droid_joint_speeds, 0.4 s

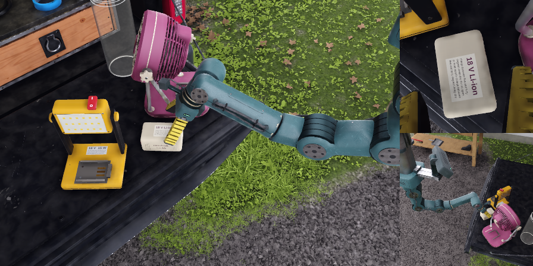R joints -28 -1 57 54 11 -81 160, 490 243 83, 33 38 -86, 76 -65 0, 92. Torso joints 350. Base. Camera -96 629 929, 47 -40 -78, -67 -75 -1

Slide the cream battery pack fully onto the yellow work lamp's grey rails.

[0.17, -0.64, 0.03, 0.56, 0.39, 0.64, -0.26, 0.00, 0.000, 0.000, 0.000, 0.000]
